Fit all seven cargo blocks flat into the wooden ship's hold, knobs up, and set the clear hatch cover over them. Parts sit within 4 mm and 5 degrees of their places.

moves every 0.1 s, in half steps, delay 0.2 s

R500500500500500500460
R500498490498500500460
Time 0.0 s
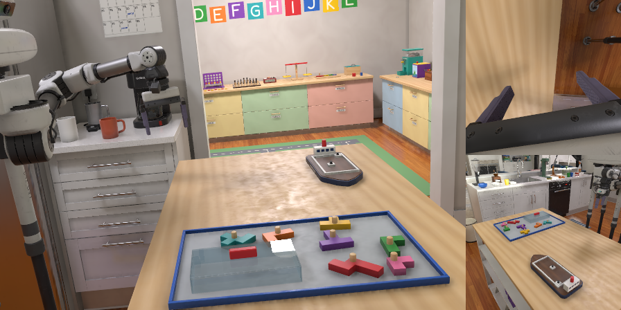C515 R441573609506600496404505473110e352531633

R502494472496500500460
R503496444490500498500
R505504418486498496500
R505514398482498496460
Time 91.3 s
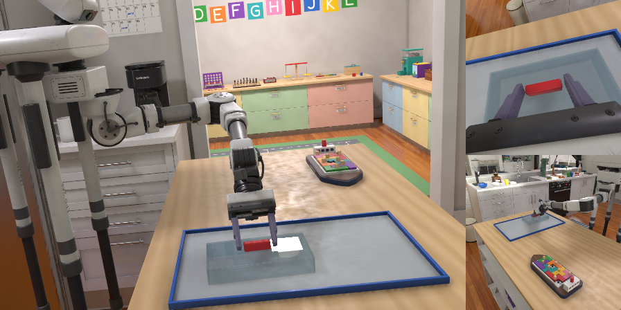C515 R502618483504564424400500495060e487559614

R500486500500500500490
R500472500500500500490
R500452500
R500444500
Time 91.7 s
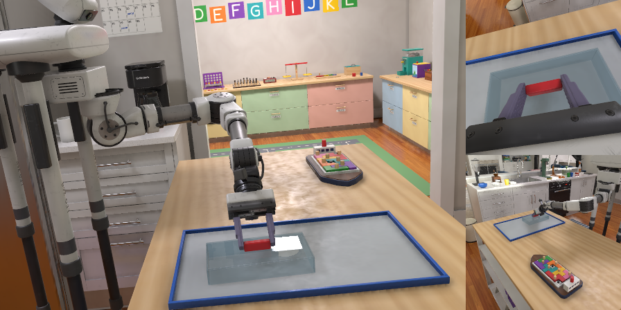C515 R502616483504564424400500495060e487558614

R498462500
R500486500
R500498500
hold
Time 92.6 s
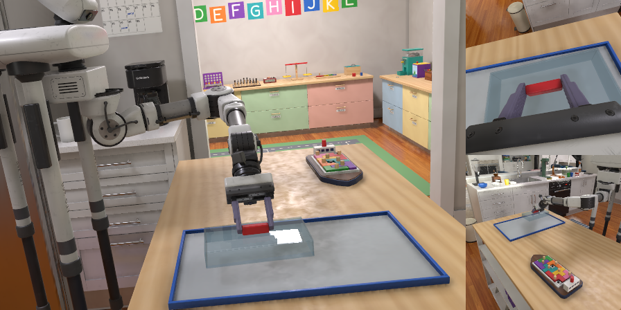C515 R502607484505565424400500494060e486553616

R544470585500476500500
R556476606500470500500
R562480615500468500500
R563482621500468500500
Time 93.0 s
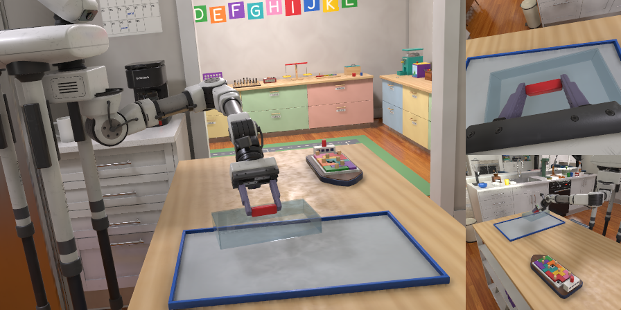C515 R511601501517564425403500478060e479546630

R563484623500466500500
R563488623500466500500
R563490623500466500500
R563492623500466500500e443482553
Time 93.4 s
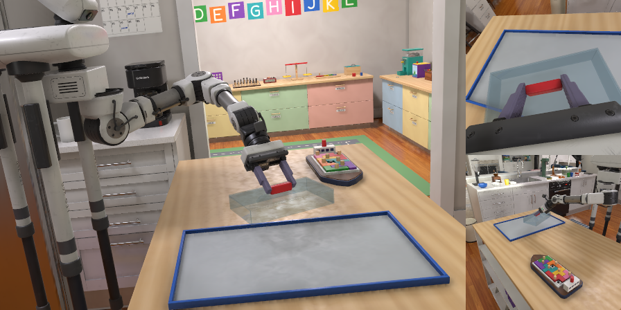C515 R524598526535564431411500455060e467542646

R563492623500466498500
R562494625500466500500
R562496625500466500500
R562496625502466500500
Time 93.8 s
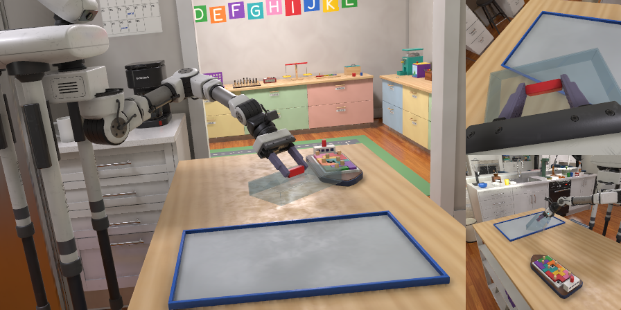C515 R536596548549564440423500437060e458540654

R562496625502466500500
R562498627500466500500e469496520
R562500627500466498500e473498517
R560500625500466498500e480500512
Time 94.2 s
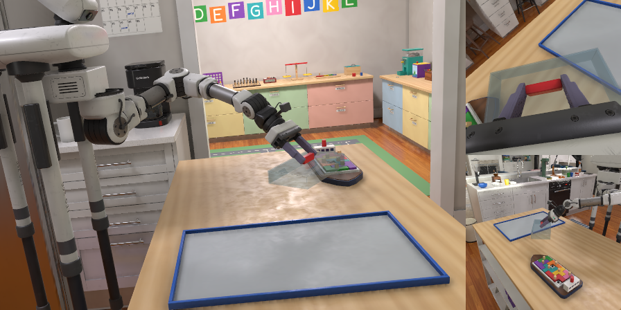C515 R550596578563564456443500418060e447540662

R560502625500466500500
R560502625500466500500
R558504628500466500500
R558508628500466500500
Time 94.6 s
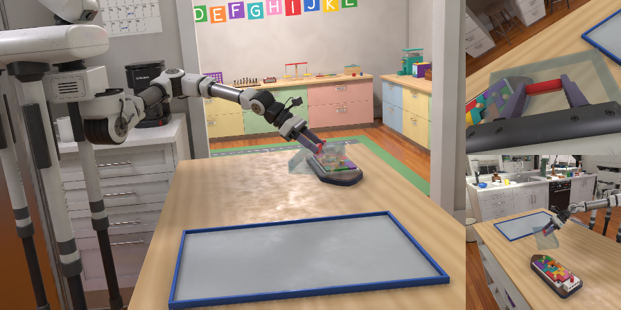C515 R563596605572564473465500406060e444541664

R558510626500466500500e511512496
R557514622500466500500e519516492
R554518618502468498500e523516490
R545530600502474498500
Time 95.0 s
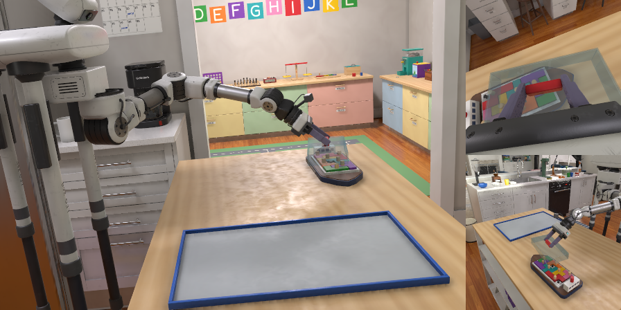C515 R575599631576564491488500401060e446544664

R534538575500480500500
R517540539500488500500
R506532511
R500522498
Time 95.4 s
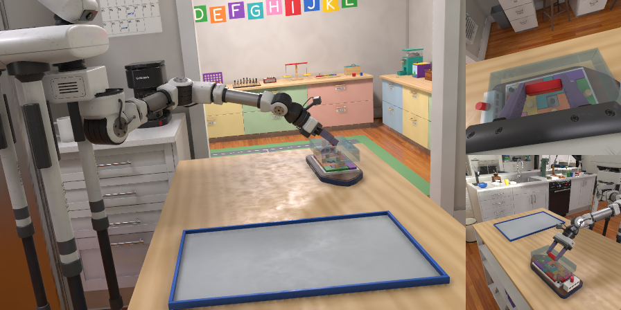C515 R582606648577564503504500400060e451549662

R499512496
R500506498
hold
hold
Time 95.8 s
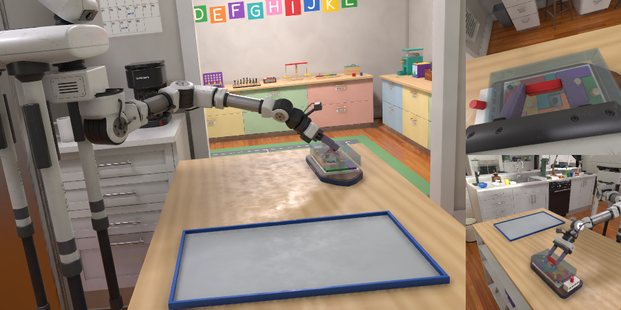C515 R582609648577564503504500400060e451551662

R500500500
R498504500
R498508500500500502500
R498508500
R500504500
R500506500
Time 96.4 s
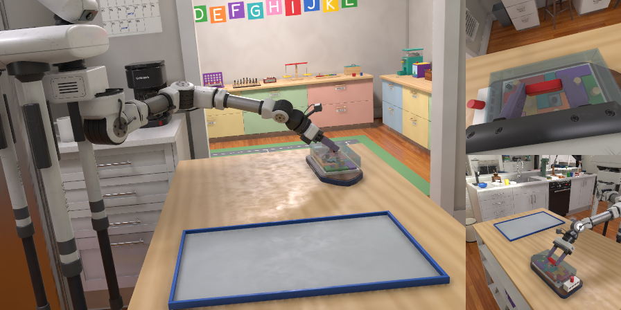C515 R582611648576565503504501400060e451552662

R500506500
R500508500
R500506500
R498508500
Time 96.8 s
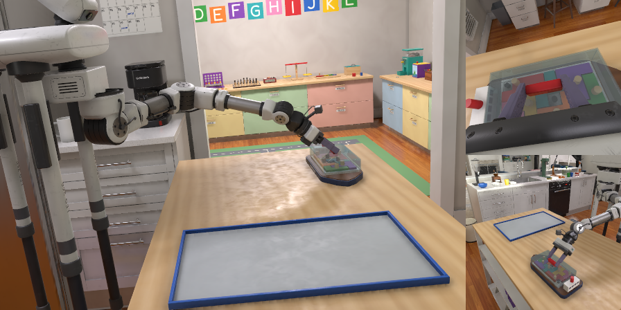C515 R582612648576565503504501400060e452553662

R498506500
hold
R500500500
hold
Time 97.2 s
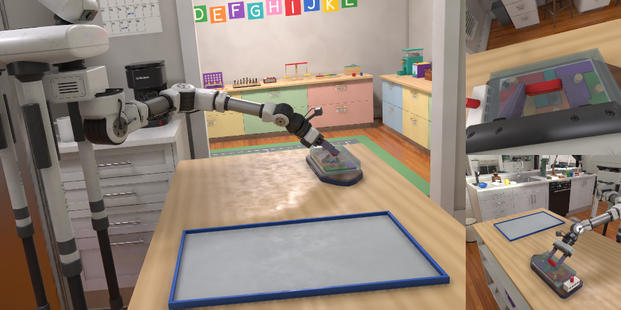C515 R582614648576565503504501400060e452554662

hold
R500502500500500500510
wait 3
R500500500
hold
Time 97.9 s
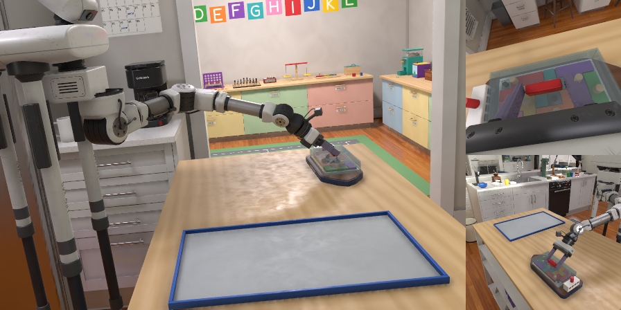C515 R582614648576565503504501400070e452554662

R500490500500500500540
R500474500
R486454501
R463440499
R438438497
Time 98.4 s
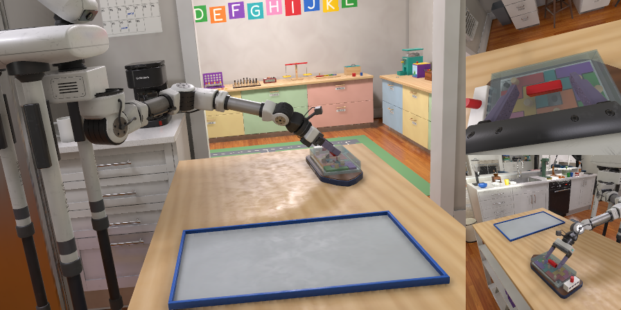C515 R582611648576565503504501400105e450551663

R418444499e427450532
R418456499e424454528
R433466498e437464520
R455474496e459474510
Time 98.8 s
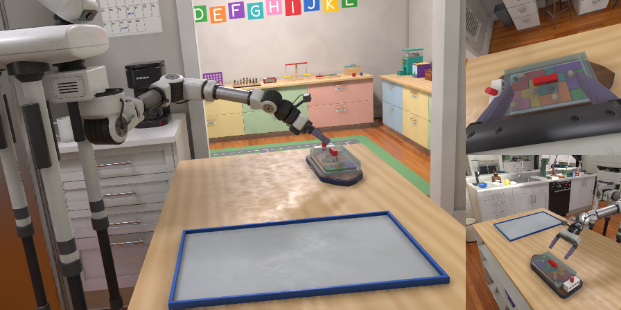C515 R570600647576564503504501400110e440544667

R475480498e476480504
R489488498
hold
R500500500
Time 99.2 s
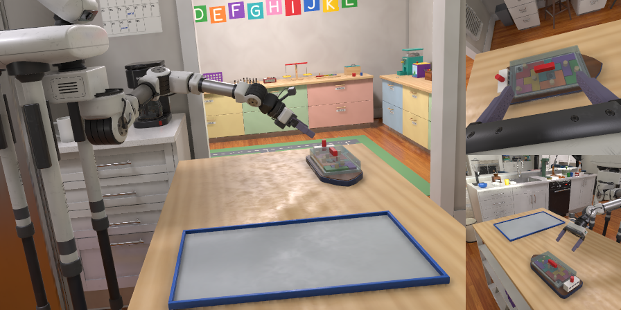C515 R560593647576565503504501400110e430537670

hold
hold
hold
hold
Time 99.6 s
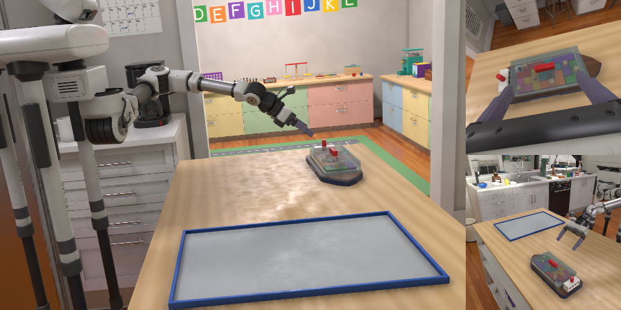C515 R559593647576565503504501400110e430537670

hold
hold
hold
hold
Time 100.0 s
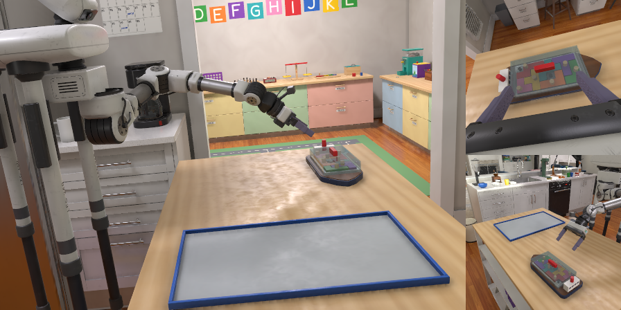C515 R559593647576565503504501400110e430537670

done
